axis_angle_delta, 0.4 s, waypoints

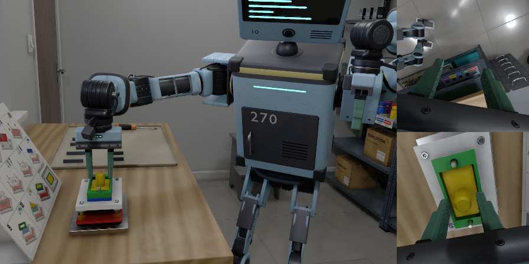R 629 -344 122, 0 0 -100, 58 -81 0, 39. L 381 246 295, 1 0 -100, 100 -1 1, 56. Base. Camera 1351 244 491, -88 -39 -26, -41 91 5

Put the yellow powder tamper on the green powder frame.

right position: -2.5 3.4 6.8
left position: 0.0 0.0 0.0
base: 0.0 0.0 0.0
